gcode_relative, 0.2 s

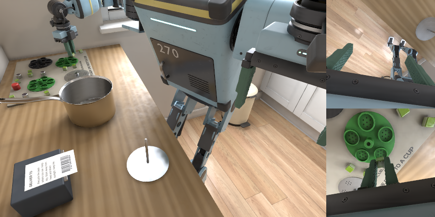R 207 -626 65, -1 0 -100, -94 -34 1, 16. L 343 369 303, 0 0 -100, 0 -100 0, 110. Base. Camera 626 392 506, -57 -52 -64, -67 74 -1

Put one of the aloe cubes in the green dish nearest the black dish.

T1 G91 G1 X0.9 Y-3.6 Z0.3 A0.1 B0.0 C-0.3 S14.8
